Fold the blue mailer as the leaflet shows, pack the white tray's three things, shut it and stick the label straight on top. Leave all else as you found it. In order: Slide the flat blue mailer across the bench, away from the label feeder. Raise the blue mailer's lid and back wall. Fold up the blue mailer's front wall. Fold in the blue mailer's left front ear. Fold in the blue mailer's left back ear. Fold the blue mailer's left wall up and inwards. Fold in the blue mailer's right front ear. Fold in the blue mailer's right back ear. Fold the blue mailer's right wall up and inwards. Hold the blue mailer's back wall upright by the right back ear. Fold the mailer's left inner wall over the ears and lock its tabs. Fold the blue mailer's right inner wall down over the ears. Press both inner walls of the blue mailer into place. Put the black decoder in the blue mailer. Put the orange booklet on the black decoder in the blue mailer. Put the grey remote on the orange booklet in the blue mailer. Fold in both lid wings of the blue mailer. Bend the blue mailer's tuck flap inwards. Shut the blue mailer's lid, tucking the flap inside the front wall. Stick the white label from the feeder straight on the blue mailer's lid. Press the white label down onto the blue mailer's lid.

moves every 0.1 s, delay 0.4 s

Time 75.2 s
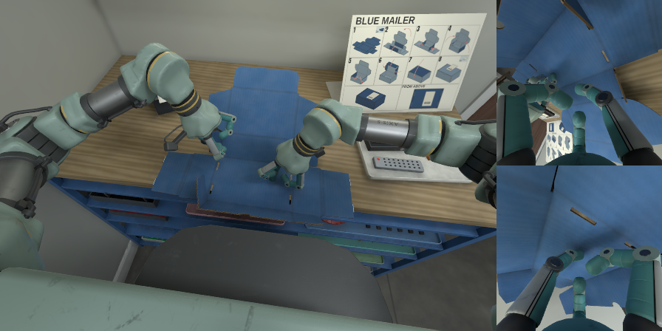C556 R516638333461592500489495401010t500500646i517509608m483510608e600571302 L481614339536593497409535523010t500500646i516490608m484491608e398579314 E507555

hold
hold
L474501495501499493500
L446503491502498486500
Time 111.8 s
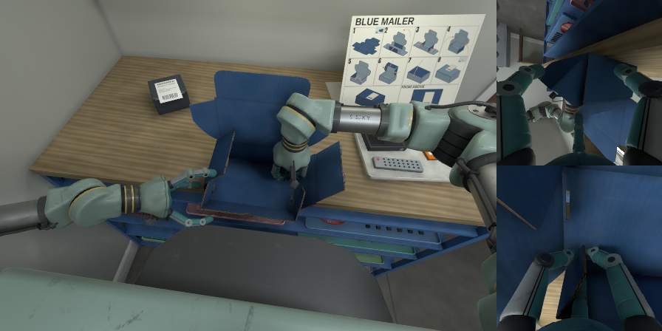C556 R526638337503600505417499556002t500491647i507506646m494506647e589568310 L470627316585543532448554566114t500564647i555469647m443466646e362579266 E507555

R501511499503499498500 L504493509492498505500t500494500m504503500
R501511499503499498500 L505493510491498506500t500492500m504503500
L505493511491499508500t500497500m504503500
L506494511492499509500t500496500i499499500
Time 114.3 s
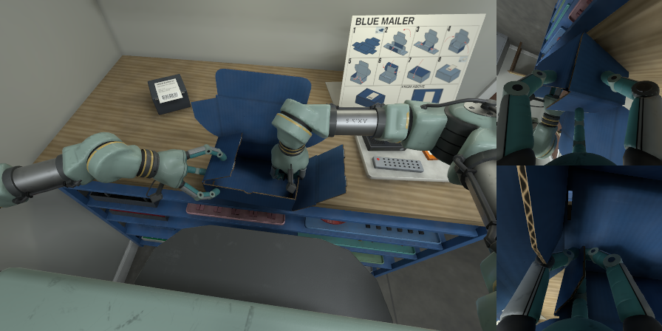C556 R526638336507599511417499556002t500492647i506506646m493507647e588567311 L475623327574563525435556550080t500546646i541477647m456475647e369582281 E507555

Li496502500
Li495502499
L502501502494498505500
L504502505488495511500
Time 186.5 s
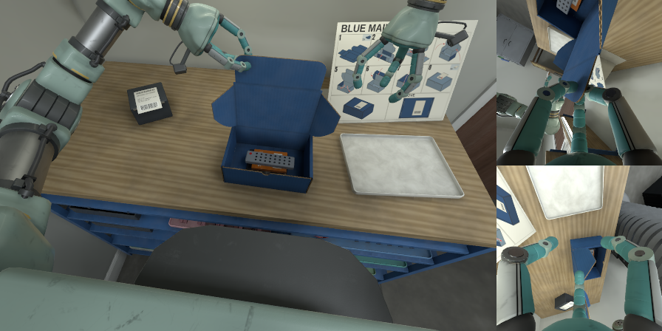C556 R573580359487597480436476427074t500455647i539523647m461523647e599526301 L496571369580560500451565558000t500506646i509495647m494497646e408568322 E507555

L499513492538507499500i475518480m526512480
L499517490538507500500i476519480m526512480
L499520489538507501500i476520480
L499524488537507502500
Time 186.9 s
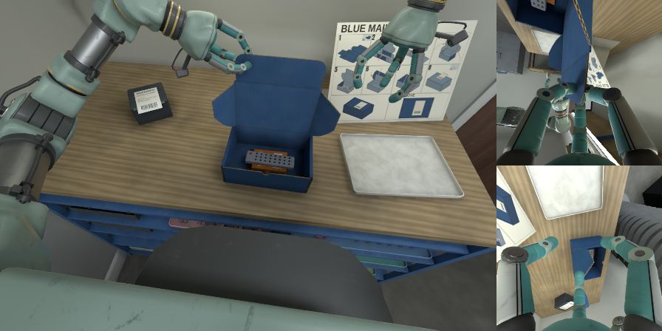C556 R573580359487597480436476427074t500455647i539523647m461523647e599526302 L496572370582555516455545577000t500506646i507493646m493498646e404572319 E507555

L499526488537508503500i477519480
L499527488537508504500
L499525490537508505500i475518479
L500525491537507506500
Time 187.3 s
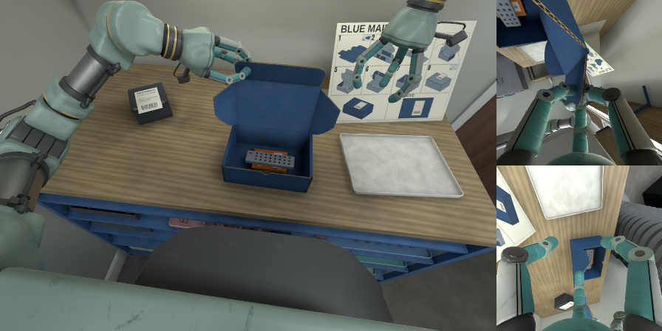C556 R573580359487597480436476427074t500455647i539523647m461523647e599527303 L496575368584543531463505593000t500506646i505492646m493498646e397582312 E507555

R500498498 L500525494537507507500
L500525496537507508500
L501525498537506509500
L501525500536505509500
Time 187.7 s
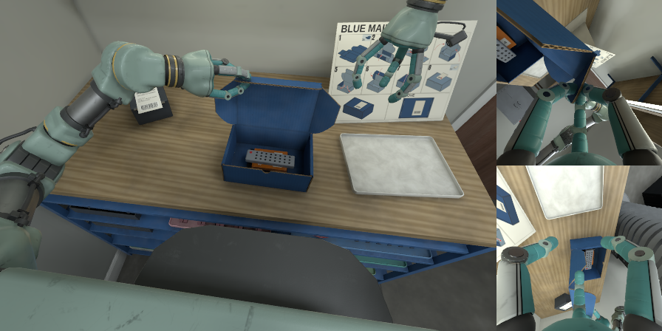C556 R573580359487597480436476427074t500455647i539523647m461523647e599526302 L495581365586533540471467590000t500506646i506493647m493498646e393590304 E507555

L501524502534505509500
L501519502525504507500i473518477
L501514501
hold
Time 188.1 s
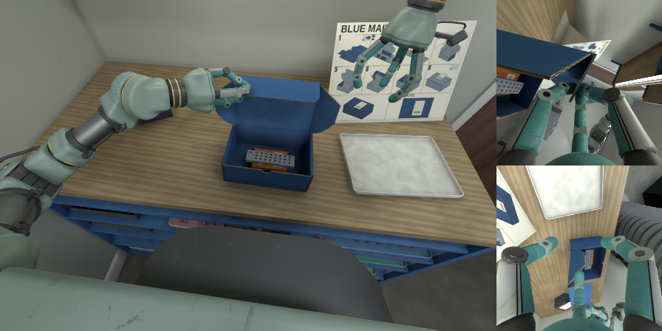C556 R573580359487597480436476427074t500455647i539523647m461523647e599526302 L495586365586523545479435573000t500506646i507492647m493499646e391594300 E507555

hold
hold
L501506498498500502500
hold
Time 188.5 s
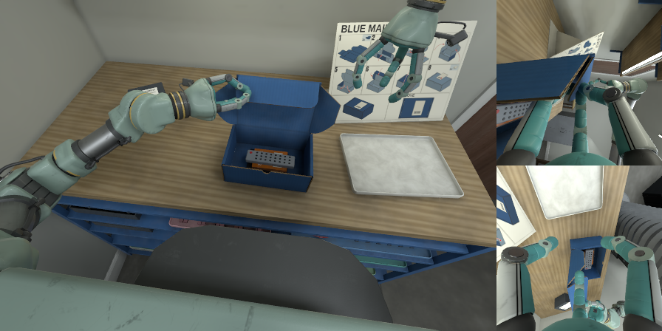C556 R573580359487597480436476427074t500455647i539523647m461523647e599526302 L496590366587515547485417554000t500506646i507492648m493499646e390597297 E507555

hold
hold
hold
L501500497486499500500t500489495i484510490m514506492
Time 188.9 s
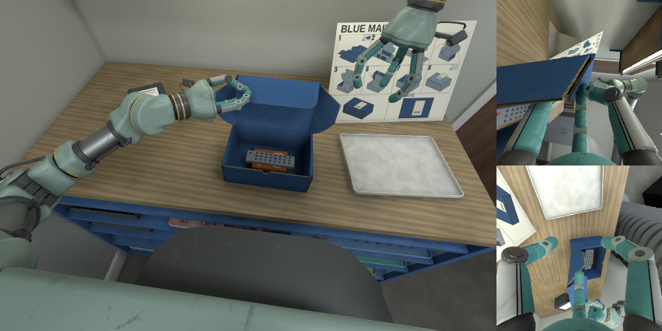C556 R573580359487597480436476427074t500455647i539523647m461523647e599526302 L496590366587515547486416552000t500506646i507492648m493499646e390597296 E507555

L500494496475498498500t500501500i499500500m501500500
L500487496466496496500t500501500i501499500m499499500
L499483496462496495500t500502500i501498499m497499500
L498479497461494495500t500503499i502498498m497499499
L495476497462494495500t500508500i506497499m493496500
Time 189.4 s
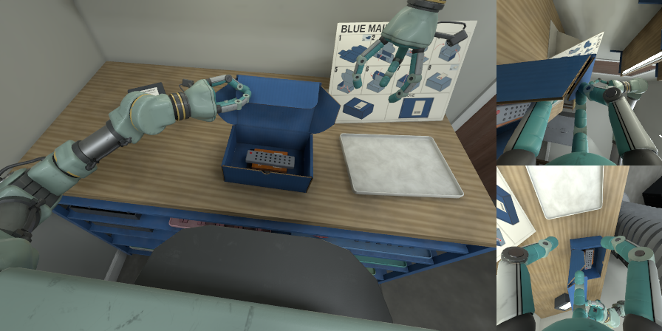C556 R573580359487597480436476427074t500455647i539523647m461523647e599526302 L496590365587518547484421559002t500507647i509492649m493499646e390597297 E507555

L491475497464493495500t500518500i513495499m487491501
L487474497467494495500t500528499i519492500m481487501
L480473495473495497500t500530499i522489500m477485501
L474472492479497498500t500520500i519491500m481487500
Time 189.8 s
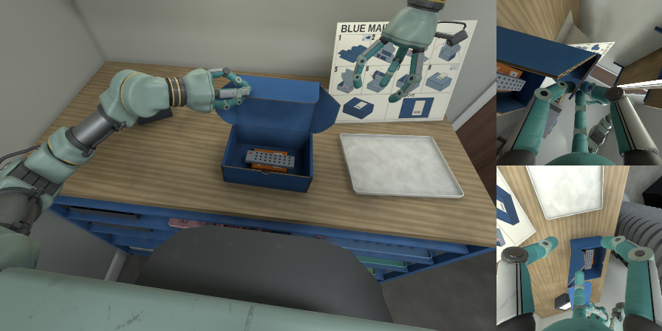C556 R573580359487597480436476427074t500455647i539523647m461523647e599526302 L495585364586531541477452584009t500511646i511490647m489497646e391592301 E507555

L469473490484498500500t500509501
L467474490487498500500
L475481492491499500500
hold
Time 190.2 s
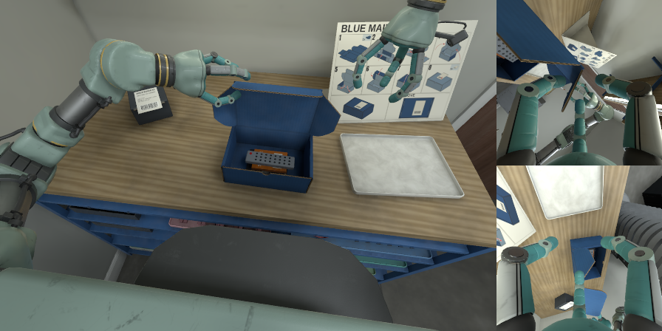C556 R573580359487597480436476427074t500455647i539523647m461523647e599526301 L490578363585539535470481594064t500543646i533480647m467482647e390585304 E507555

hold
L499497498
hold
hold
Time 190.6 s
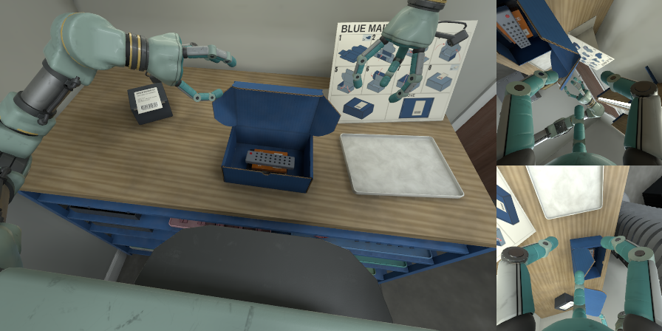C556 R573580359487597480436476427074t500455647i539523647m461523647e599526302 L481572361584543532468492595074t500545647i539478647m461478647e385580302 E507555

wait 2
R495502496503500503500 L492502504492500511500
R490505495505500506500 L484504510484500522500
R483509499505500506500 L477506515478500532500
R479512506 L474506517476501536500
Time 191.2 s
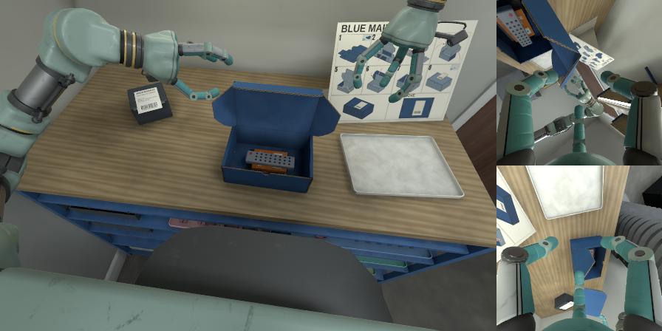C556 R573580359487597480436476427074t500455647i539523647m461523647e599526302 L481571361585543531469493595074t500545647i539478647m461477647e384579302 E507555

R475514512 L473506517475501537500
R473516515 L472506517474501537500
R472517516 L474507516474500537500
R473518515 L480508516474500537500
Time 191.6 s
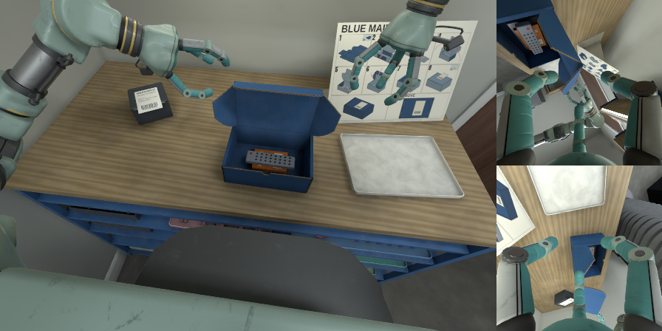C556 R569582359482597484437476426074t500455647i539523647m461523647e602529301 L476574364573565523470501595074t500545647i539478647m461477647e388566310 E507555

R475519511 L492513519478500533500
R477520508 L508520521482500528500
R481520504 L531530521488500519500
R484518500 L550537518
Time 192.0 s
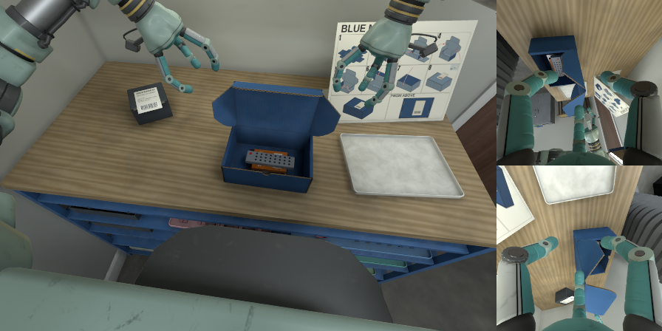C556 R562586363481597485437476426074t500455647i539523647m461523647e597532304 L468577368547588503469514594074t500545647i539478647m461477647e396551317 E507555

R489514499 L551540510
R491511497 L543539501
L526528496
hold
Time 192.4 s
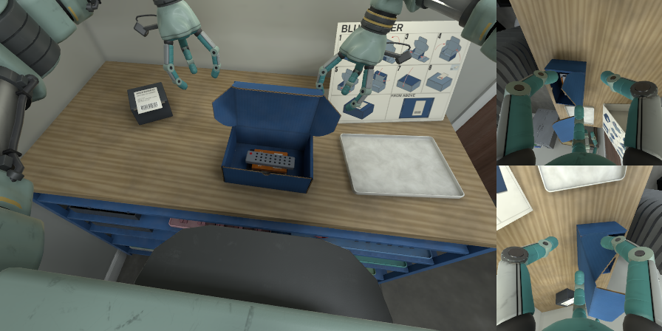C556 R554593366481597485437476426074t500455647i539523647m461523647e590537309 L469585375516597481463524590074t500545647i539478647m461477647e424539328 E507555

L504505497501500500500
hold
hold
hold
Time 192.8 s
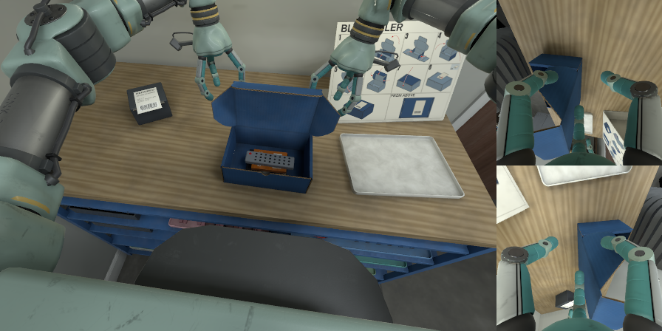C556 R551597366481597485437476426074t500455647i539523647m461523647e589539309 L481596377513597480462524589074t500545647i539478647m461477647e432545330 E507555

R493499491501499500500 L505499489
R486499485502500500500 L509500481501500499500
R482499480503507501500 L510500476503493498500
R483500480504516501500 L510500475504484498500
